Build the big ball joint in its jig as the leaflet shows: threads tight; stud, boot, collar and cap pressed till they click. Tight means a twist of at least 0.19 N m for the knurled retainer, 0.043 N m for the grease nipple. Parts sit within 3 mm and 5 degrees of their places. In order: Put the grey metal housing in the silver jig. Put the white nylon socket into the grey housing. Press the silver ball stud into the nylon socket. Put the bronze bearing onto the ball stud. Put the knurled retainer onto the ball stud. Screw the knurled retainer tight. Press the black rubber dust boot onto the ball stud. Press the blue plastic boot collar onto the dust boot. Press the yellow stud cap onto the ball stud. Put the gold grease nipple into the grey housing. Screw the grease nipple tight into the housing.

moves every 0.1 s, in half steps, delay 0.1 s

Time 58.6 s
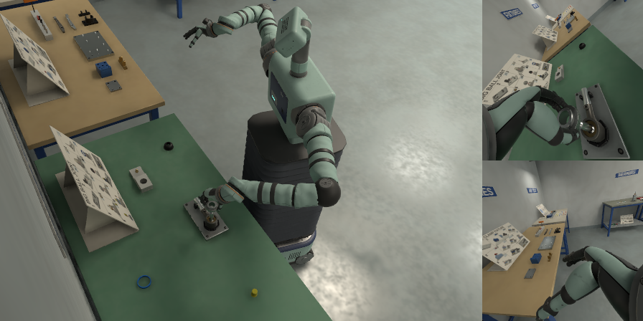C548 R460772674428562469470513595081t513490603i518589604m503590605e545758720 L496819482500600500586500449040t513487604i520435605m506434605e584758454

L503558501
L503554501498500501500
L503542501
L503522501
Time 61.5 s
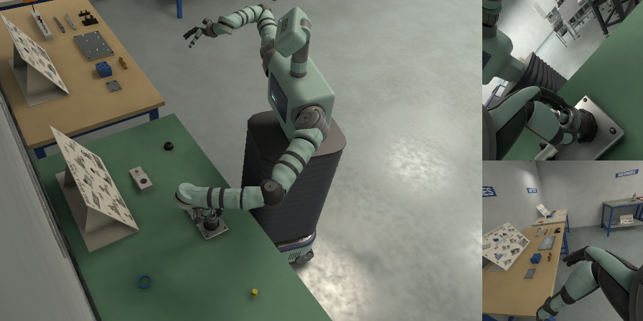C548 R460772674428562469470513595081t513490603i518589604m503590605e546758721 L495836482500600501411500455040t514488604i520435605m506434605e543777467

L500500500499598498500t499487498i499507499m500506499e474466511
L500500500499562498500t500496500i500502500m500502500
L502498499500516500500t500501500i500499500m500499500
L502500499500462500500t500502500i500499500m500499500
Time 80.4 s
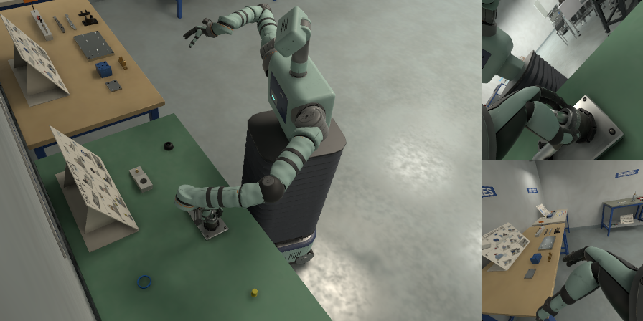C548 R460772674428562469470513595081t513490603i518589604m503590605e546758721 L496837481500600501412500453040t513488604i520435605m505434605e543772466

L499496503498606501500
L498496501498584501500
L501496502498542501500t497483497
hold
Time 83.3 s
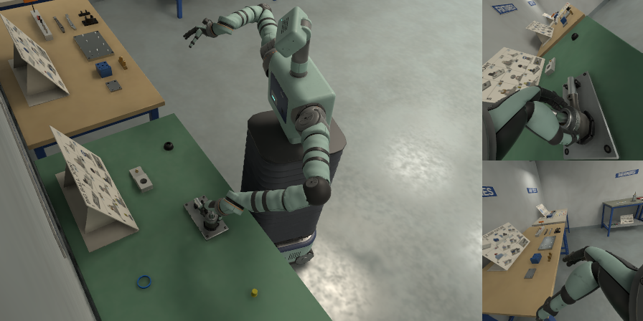C548 R460772674428562469470512595081t513490603i518589604m503590605e545758720 L496837482500600500586500449042t512488605i520434606m505433605e576757454

L503496501500588500500t501483497i499509499m500510498
L503496501503602501500t500484497
L500496500503604501500
L501496502500604500500
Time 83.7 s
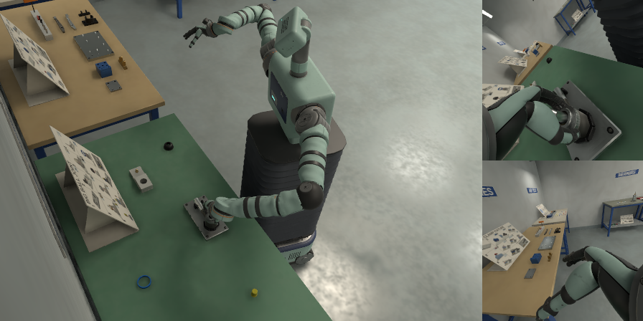C548 R460771674428562469470513595081t513490603i518589604m503590605e545758720 L496837482500600500544500410040t514487604i520435605m505434605e570765455

L501496502498604501500
L501496502497604499500t498483497i500508499m500508499
L501496502497606499500e416508538
L500496500497606499500
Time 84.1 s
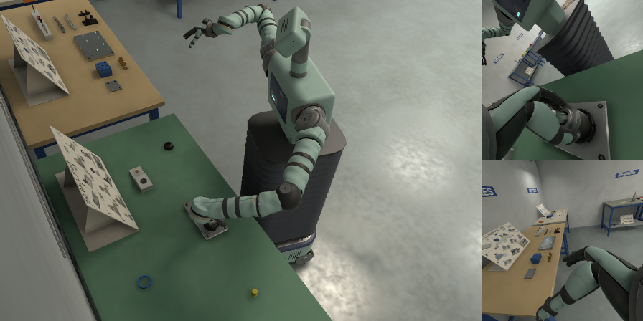C548 R460771674428562469470512595081t513490603i518589604m503590605e546758720 L496837481499600501467501406040t514488604i520435605m505434605e554771460

L498496501497606499500
L499496503497604499500e449496531
L501496502496604500500
L501496502496606500500
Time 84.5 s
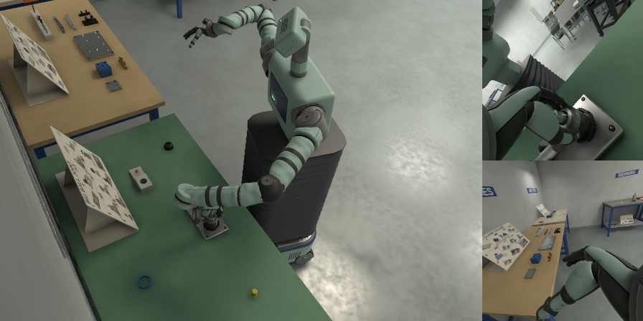C548 R460772674428562469470512595081t513490603i518589604m503590605e546758720 L496837481500600501409500459040t513488604i521435605m505434606e541771467

L501496502498592501500
L501496502498552501500
hold
Lt495483497m501508498
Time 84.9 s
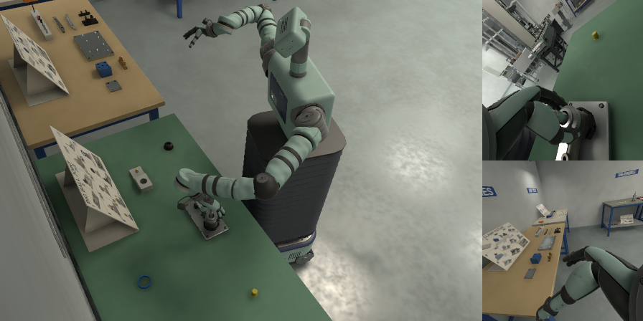C548 R460772674428562469470513595081t513490603i518589604m503590605e546758721 L495837482500600501402500520040t515487604i520435606m505434606e539772469

hold
Lt496489498i499505499m501505498
L503496501498502501500t499497500i500501500m500501500
L503496501500490500500t500501500i500499500m499500500
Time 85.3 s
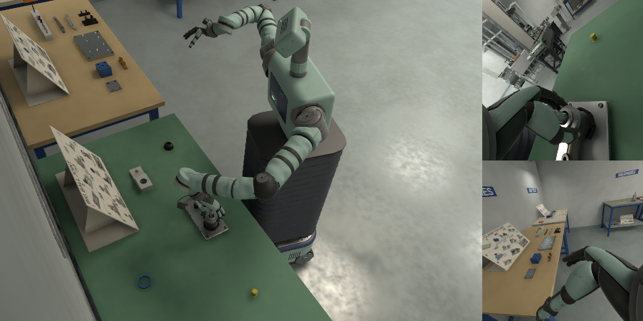C548 R460772674428562469470513595081t513490603i518589604m503590605e546758721 L495837482500600500402500520040t515487604i520435605m505434605e538772469

L502496499500450500500t500502500i500499500m499499500
L502498499500412500500t500502500i500498500m500498500
L503498501500398500500t500502500i500498500m500498500
L504498498500396500500t501503500i500497500m500497500
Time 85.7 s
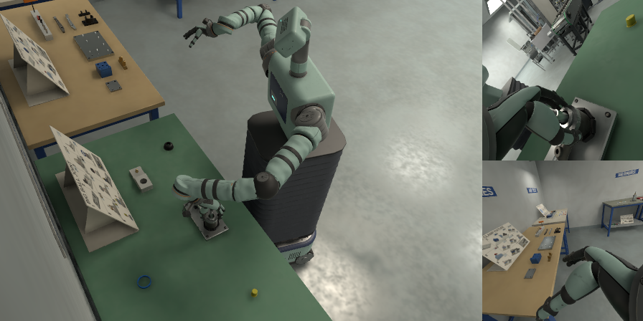C548 R460772674428562469470513595081t513490603i518589604m503590605e546758721 L495837482500600500403500474045t515490605i521432606m504432606e539771469

L505496497500396500500t499502500i500497500m500497500
L506498499501396502500
L504498500501396502500t498500500m501499500
L504496498501396502500e570486465
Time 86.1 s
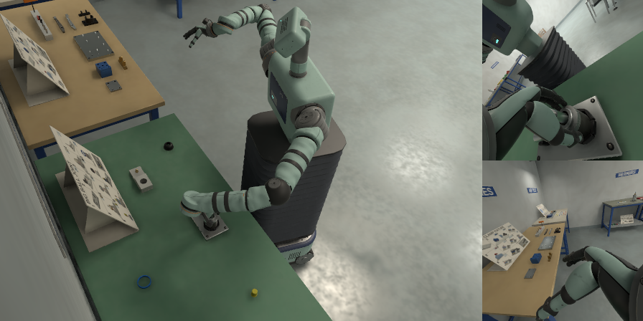C548 R460772674428562469470513595081t513490603i518589604m503590605e546758720 L496837482500600499451500413050t515492605i521429606m504429606e548771463

L504498498501396502500t498499500
L503498501501396502500
L503498501501396502500
L504498500501396502500t500496500i499504500m500504500e564460484
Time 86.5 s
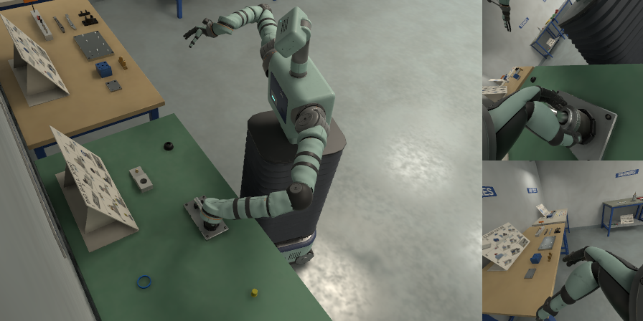C548 R460772674428562469470513595081t513490603i518589604m503590605e546758720 L495837482501600499528499404050t513492605i521429606m505429606e564767456

L504498500500398500500t500495500i499505500m500505500
L503496501501408502500m500505500
L502496504502446504500t500496500i500499500m500500499
L502496504502482504500t500499500i500501500m500501500
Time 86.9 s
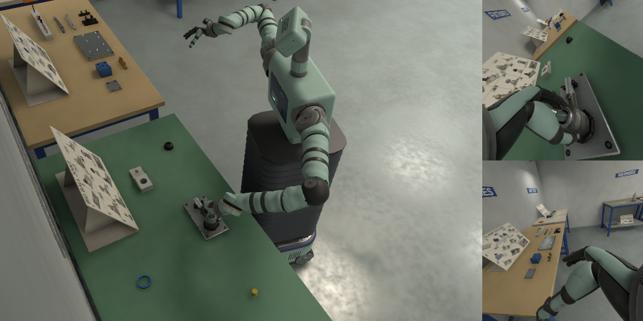C548 R460772674428562469470513595081t513490603i518589604m503590605e546758721 L496837482501600500584499445043t513488605i520432606m505432606e575758454

L503496501t501493499i500503499m500504499
L503496501498508501500t502486498i499507499m500507499
L502498499497540499500t502483497i499508499m500509498
L503498501500566500500
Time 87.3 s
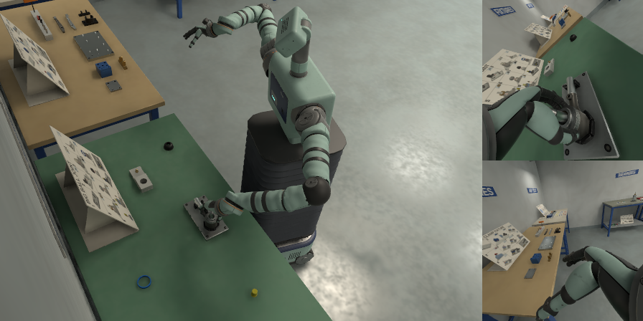C548 R460771674428562469470512595081t513490603i518589604m503590605e545758720 L496837482500600499582499443041t513487604i520433605m505432605e576757454

L504496503503548501500t499484497i500509499m500510498
Lt497484497
Lt495484497
hold
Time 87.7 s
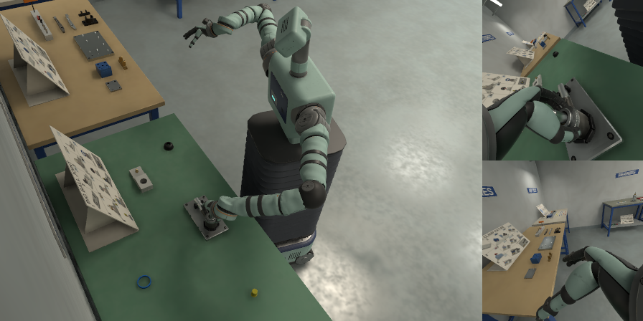C548 R460772674428562469470512595081t513490603i518589604m503590605e545758720 L496837482500600500563500423039t517486604i520434605m505434605e573761454

L501496502500504500500
L500496500500514500500
L500496500500522500500t494484497
L501496502500516500500
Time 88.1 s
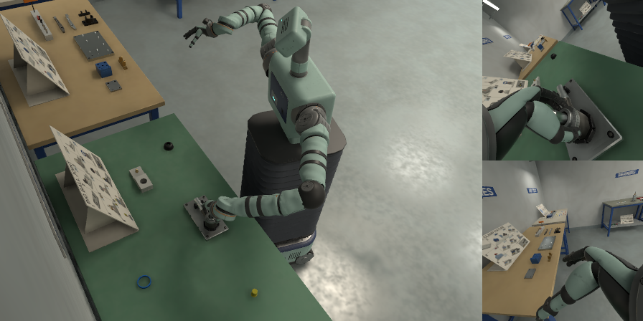C548 R460771674428562469470513595081t513490603i518589604m503590605e546758721 L496837482500600500558500419039t517486605i520435605m505434605e573762455

hold
Lt492483496m501508498
hold
L502496499500512500500
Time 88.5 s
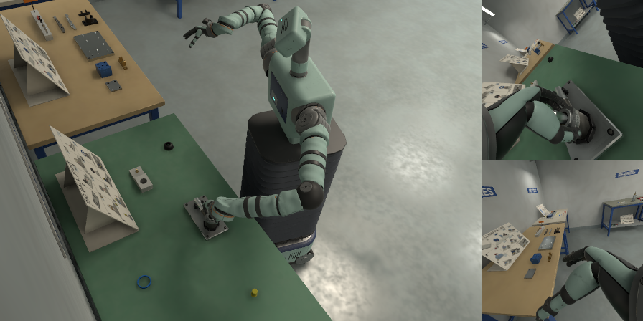C548 R460771674428562469470512595081t513490603i518589604m503590605e545758720 L496837482500600500555500416039t516487605i520435605m505434605e572763455

L502496499500548500500
L500496500500572500500e452522512
L498496501501550502500t491484496i500507499
Li500503500
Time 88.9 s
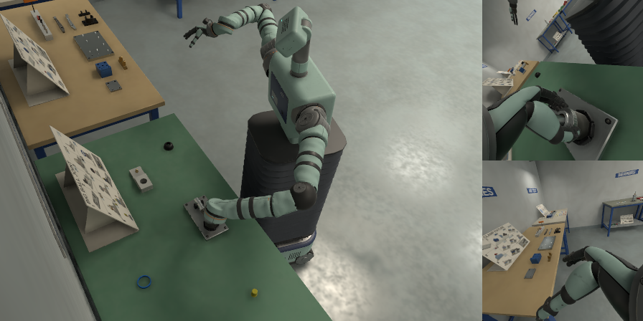C548 R461771674428562469470513595081t513490603i518589604m503590605e545758720 L496837482500600500524500403037t516485604i520438605m505434605e567766456

hold
hold
L496500502500542500500
L496500502500576500500
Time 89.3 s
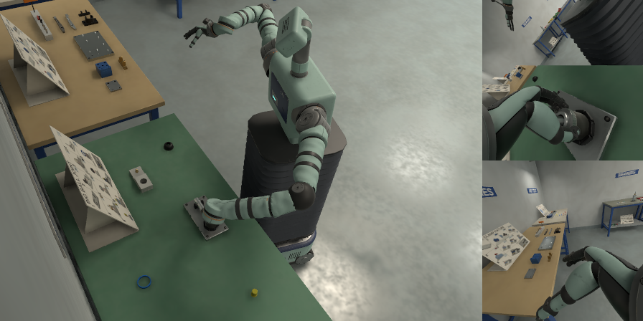C548 R461771674428562469470512595081t513490603i518589604m503590605e545758720 L497837482500600500517500401036t516485604i520438605m505434605e565766456

L495500503500556500500t490486497m500509498
L494500505500522500500t497487498i499502500m499506499
hold
L495502507i499502499
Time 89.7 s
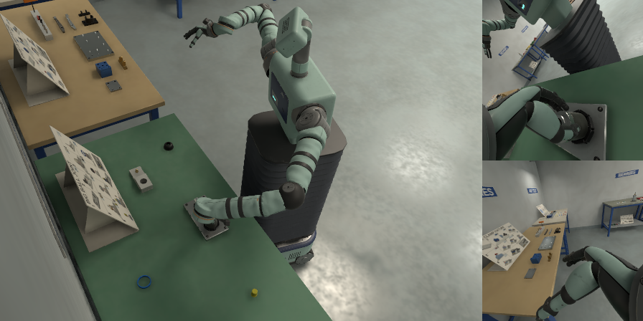C548 R461771674428562469470512595081t513490603i518589604m503590605e545758720 L497837481500600500485500401031t519482604i520441605m505436605e558769459

L495502507500508500500
L497502506500542500500t493488498
L497502506500572500500e443506525
L493500508500552500500t490489498
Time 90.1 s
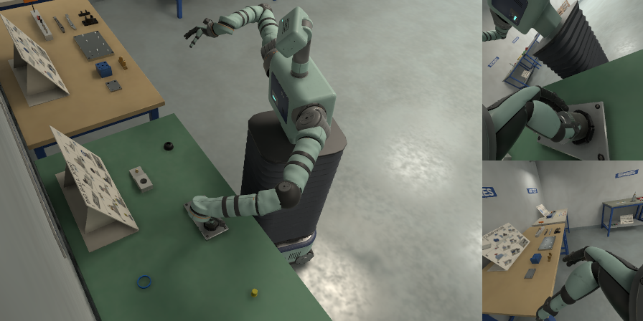C548 R461771674428562469470512595081t513490603i518589604m503590605e545758720 L497837481500600500464500407028t523481604i519442604m505438605e555770460

L493500508500520500500t491486497i500504500m500508498
Lm500508498
hold
L499496503500500500500t490488497i500503499m500509498
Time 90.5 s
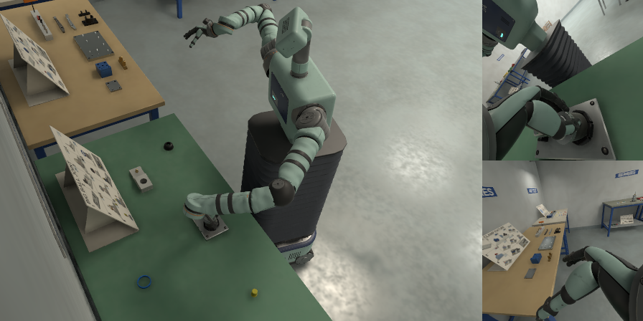C548 R461771674428562469470512595081t513490603i518589604m503590605e545758720 L497837481500600499450499413022t525477603i519445604m505439605e550770462

Lm500509498
hold
Li500502500
Lt493489498
Lt493493499i500499501m500506499
Lt492505501i500490501m500498500
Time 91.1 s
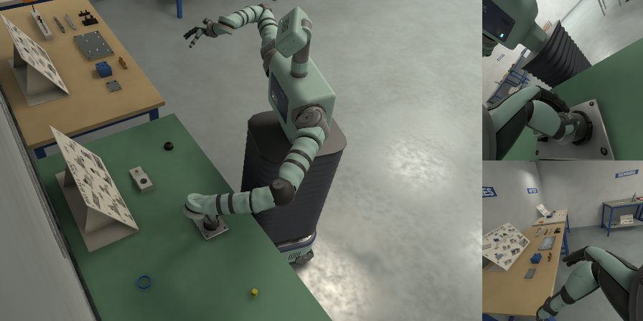C548 R461771674428562469470512595081t513490603i518589604m503590605e545758720 L497837480500600499450499413020t524476603i519446604m505439605e550769462

Lt492515501i500484501m500491500
Lt491517501i501485501m500490500
Lt490518501m500491500
Lt488511499i500496500m500496500
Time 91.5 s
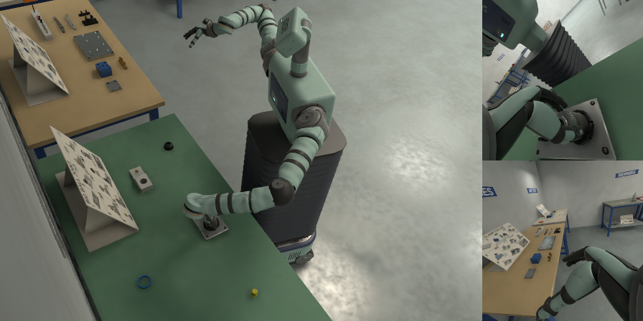C548 R460772674428562469470512595081t513490603i518589604m503590605e545758720 L496837481500600499450499413047t519490605i520431605m505431605e550769462

Lt490506499
Lt497499500
Lt502496500
hold
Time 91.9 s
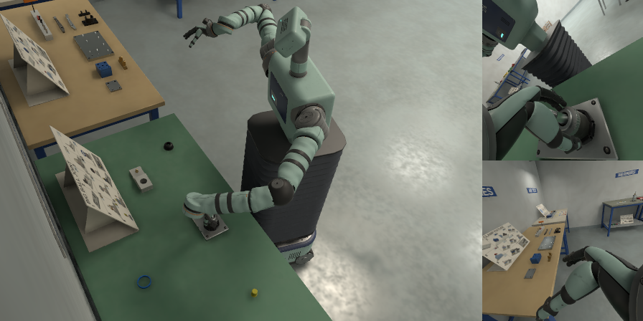C548 R460772674428562469470513595081t513490603i518589604m503590605e546758721 L496837481500600499450499413056t510497604i520428605m505428605e550769462

hold
hold
L499500503t501498500i500501500m500502500
L497500504502502499500t501494500i500505500m500505500
hold
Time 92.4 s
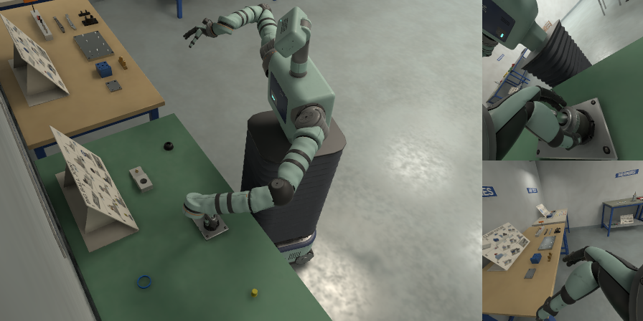C548 R460772674428562469470513595081t513490603i518589604m503590605e546758721 L496837481500600499450499413052t512493604i520428605m505428605e550770462

L501498502t500494500i500505500m500505500
Lt500500501i500505500m500505500
L503498501500502500500t500501500i500502500m500500499
L502498499500514500500t500493500i500502500m500502500
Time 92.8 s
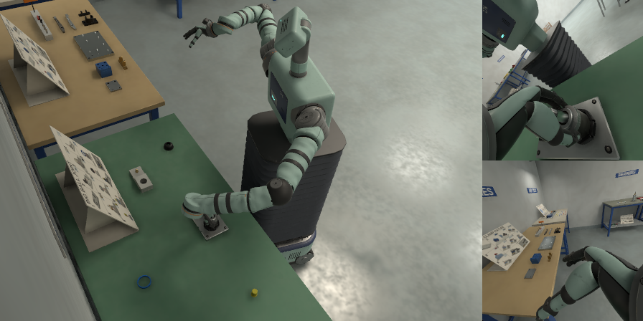C548 R460772674428562469470513595081t513490603i518589604m503590605e546758720 L496837481500600500449500414044t513490605i520434605m505434605e549770462

L502498499500524500500t501486498i500504499m500504499
L502498499498516501500t501481497i499507499m500508499
Lt500483497
L503496501t500483497i499509499m500509498
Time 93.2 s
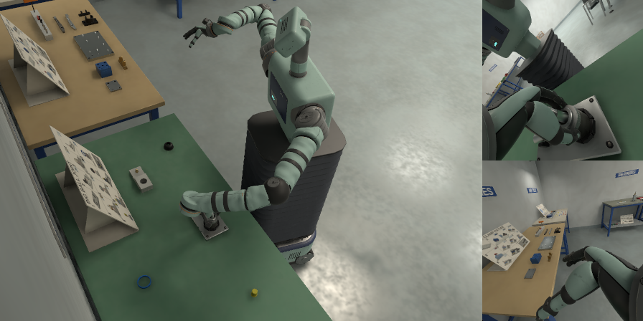C548 R460772674428562469470513595081t513490603i518589604m503590605e546758721 L496837481500600500440500420041t514488604i520434605m505434605e547770463

hold
L503498501500504500500t499483497
L503498501500514500500
L503496501500522500500
L502496499500516500500
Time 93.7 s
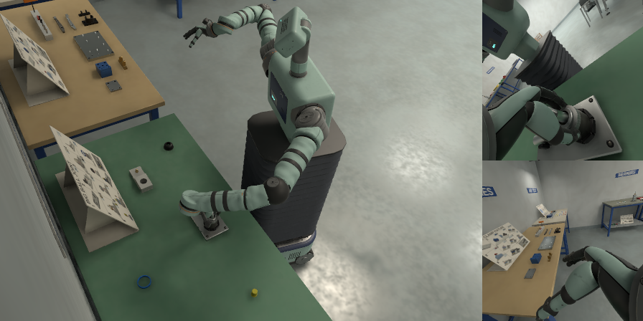C548 R460772674428562469470513595081t513490603i518589604m503590605e546758721 L496837481500600500436500423041t514488604i519434605m505434605e546770464

hold
Lt496483497i500509499
hold
L504498500t496487498i500507499m501505499
Lt499496500i500502500m500502500
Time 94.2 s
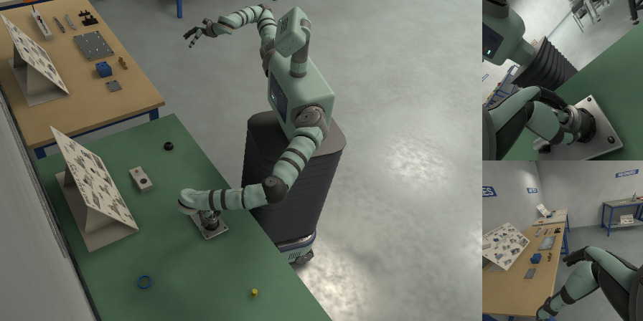C548 R460772674428562469470513595081t513490603i518589604m503590605e546758721 L495837482500600500431500427041t515488604i519434605m505435605e545770465

Lt500501500i500499500m500499500
Lt500501500i500498500m500498500
Lt500501500i500498500m500498500
Lt500502500i500497500m500498500
Lt500504500i500495500m500495500
Lt499504500
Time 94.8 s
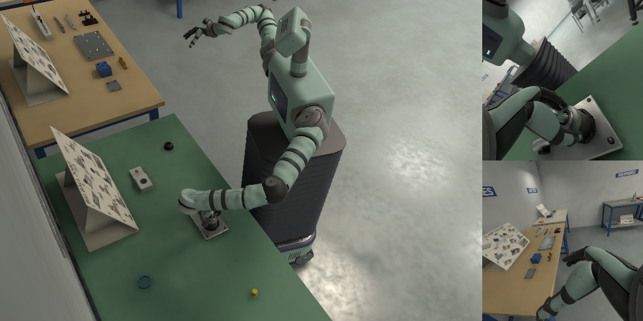C548 R460772674428562469470513595081t513490603i518589604m503590605e546758721 L496837481500600500431500428047t515491605i519431605m504432605e545770465

Lt498502500m501496500
hold
Lt498500500
Li501500500
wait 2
L502484499
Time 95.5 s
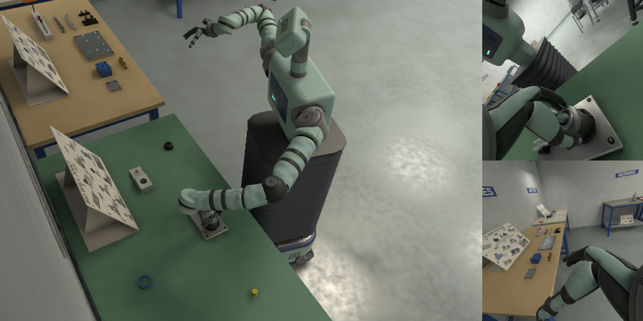C548 R460772674428562469470513595081t513490603i518589604m503590605e546758720 L496837481500600500431500428054t513494605i520428605m505428605e545770465

L502472499
L503478501
hold
hold
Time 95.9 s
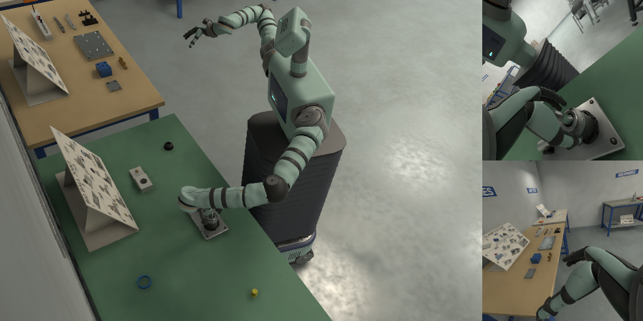C548 R460772674428562469470513595081t513490603i518589604m503590605e546758721 L496834482500600500431500428054t513494605i520428605m505428605e546768464

hold
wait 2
L492498506498496501500
L469502523493486504500
L437506547487470505500e461524529
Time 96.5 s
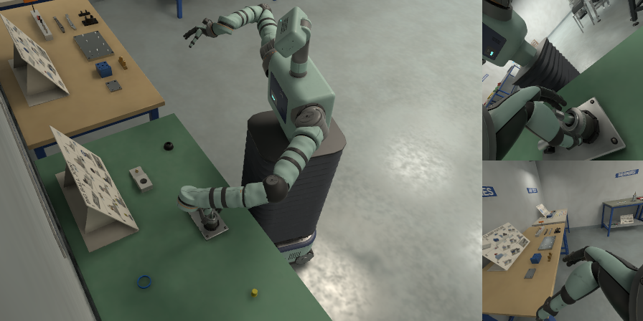C548 R460771674428562469470513595081t513490603i518589604m503590605e546758720 L495834482500600499432500427054t513494605i520428605m505428605e545769464

L407508576485454506500e444540548
L387506607488436507500e434546564
L375504636493420504500e430552582
L377502662504410498500e431556600
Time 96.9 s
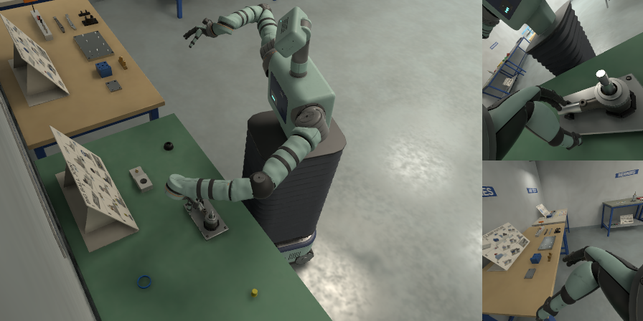C548 R460772674428562469470513595081t513490603i518589604m503590605e546758721 L475836497500599489460490409054t513494605i520428605m505427605e533776474

L387500680515402490500e439554611
L403498689524400481500e451550621
L425500689529404473500e464546621
L445502678533412469500e479538615
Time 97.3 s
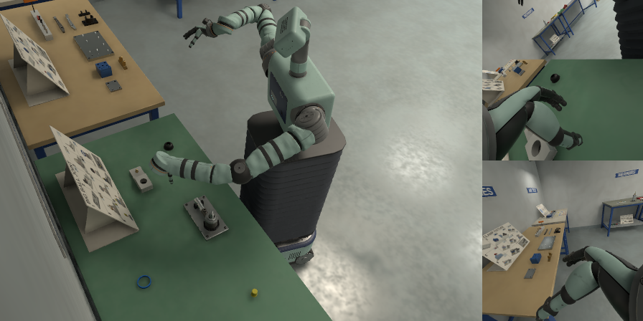C548 R460772674428562469470513595081t513490603i518589604m503590605e546758720 L450837536515599502530498405054t513494605i520428605m505427605e519787499

L464506659534426466500e490530605
L481508632529440469500e498524587
L492506597523456474500e502518564
L501502558515474485500e503510539
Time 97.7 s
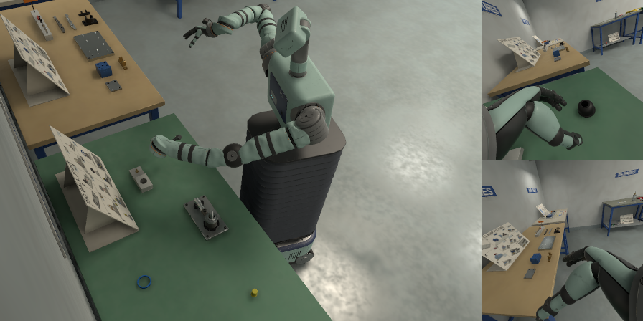C548 R460772675428562469470513595081t513490603i518589604m503590605e545758720 L440838572530588537577501436054t513494605i520428605m505427605e515793522

L504500525506488495500e502506517
L503496505e500500504
hold
hold
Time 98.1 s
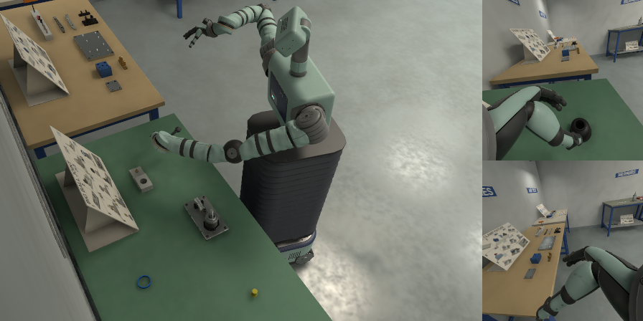C548 R460772674428562469470513595081t513490603i518589604m503590605e545758720 L440839580531583547584499446054t513494605i520428605m505427605e515794527

hold
hold
L505496497
L504496495
L504496495
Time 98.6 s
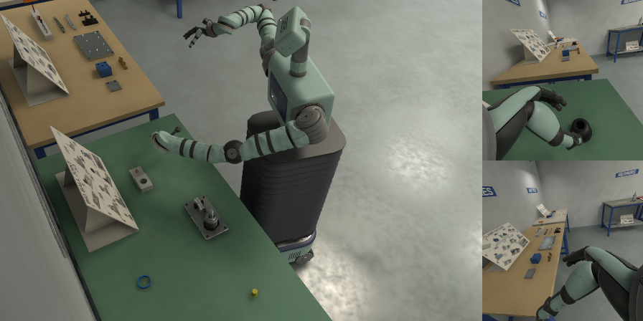C548 R460772674428562469470513595081t513490603i518589604m503590605e545758720 L440839580531583547584500446054t513494605i520428605m505427605e515794527

hold
hold
L508514507t500501500i500499500m500499500
L515532515
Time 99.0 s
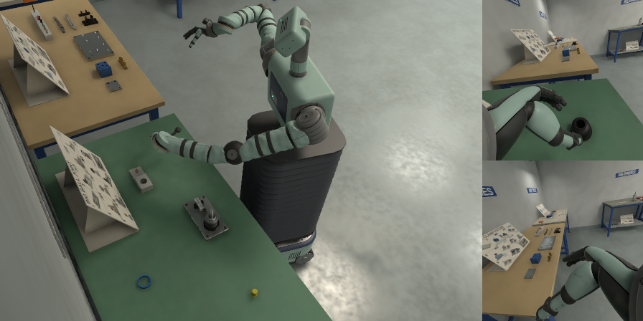C548 R460772674428562469470513595081t513490603i518589604m503590605e545758720 L440839580531583547584500446054t513494605i520428605m505427605e515795526

L516536517
L515534515
L513528511
L509520509
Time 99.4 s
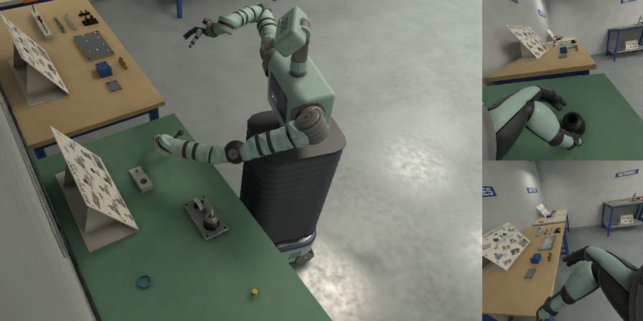C548 R460772674428562469470513595081t513490603i518589604m503590605e545758720 L442847583531583547584500446055t513495605i520427605m505427605e517797530

L507508505
L504500500
hold
hold
